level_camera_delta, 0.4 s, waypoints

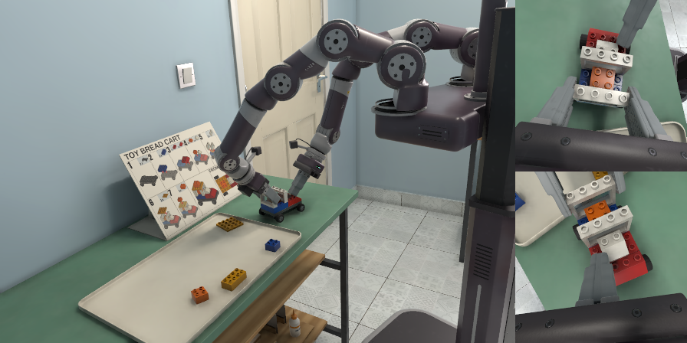R 73 538 1224, -57 77 -29, -45 0 89, 0. L -12 529 1181, 48 77 42, 66 1 -75, 63. Base. Camera 611, -3 35 94, 100 9 0

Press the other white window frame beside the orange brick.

R499502500500500499500 L500505501500500501514 B500500500
